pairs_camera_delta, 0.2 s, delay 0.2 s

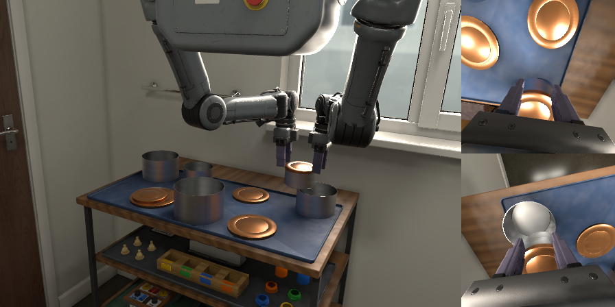R 295 46 1258, -8 95 30, -46 23 -86, 50. L 185 25 1311, 1 96 27, 46 -24 86, 50. Base. Camera 576, 3 -96 -29

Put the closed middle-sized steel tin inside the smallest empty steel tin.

R: position x=-8 y=-3 z=+3 rotation rx=+0.8 ry=-0.7 rz=+0.9 grip=-1 | L: position x=+6 y=-1 z=-3 rotation rx=-0.3 ry=+0.3 rz=-1.1 grip=-1 | base forward=+4 left=+95 turn_left=-0.1
